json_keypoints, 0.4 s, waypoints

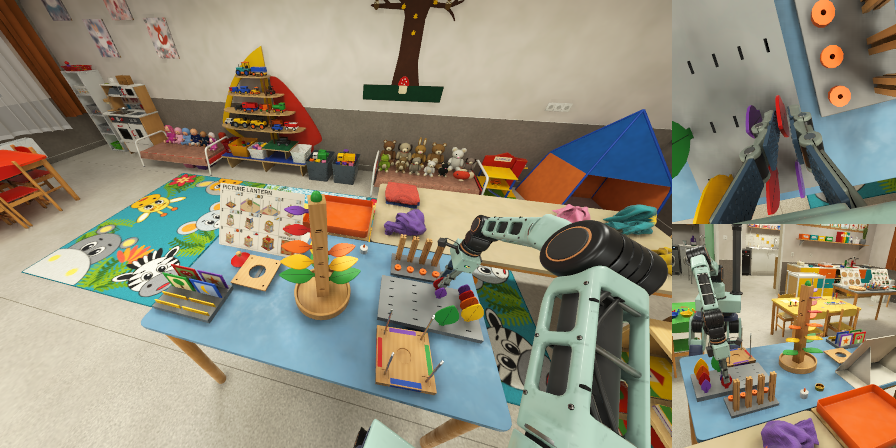R 641 102 81, -4 15 -99, 95 31 0, 14. Base. Camera -8 180 794, 65 40 -64, 52 -85 0
{"arm": {"points": [645.9, 83.8, 199.5, 624.5, 96.3, 80.9, 656.8, 106.9, 81.1]}, "base": [0.0, 0.0, 0.000]}

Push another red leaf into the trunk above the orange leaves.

{"arm": {"points": [645.4, 82.5, 196.3, 631.2, 98.4, 77.8, 650.2, 104.7, 78.1]}, "base": [0.5, 0.5, 0.000]}
